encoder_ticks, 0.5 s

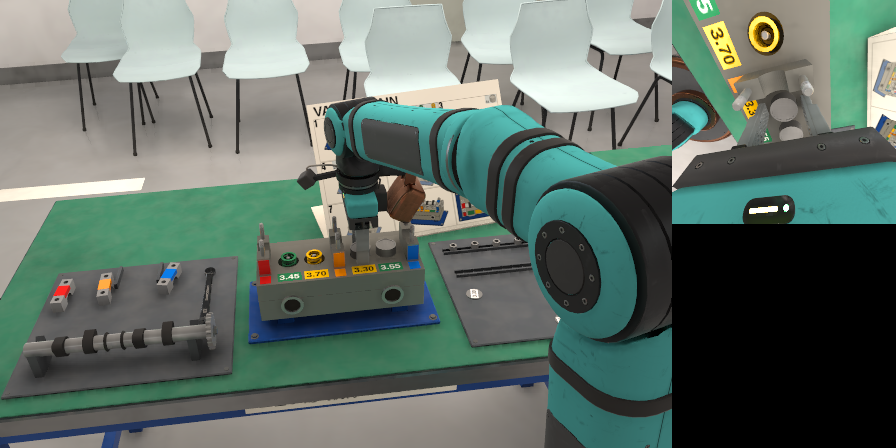R joints -21 0 106 0 74 105, 612 213 898, 0 0 -100, 99 10 0, 46. Camera -269 224 1500, 85 3 -53, 0 -100 -5
1808,2053,3252,2047,2886,3244,46

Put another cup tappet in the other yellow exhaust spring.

1866,2041,3175,2047,2975,3186,46
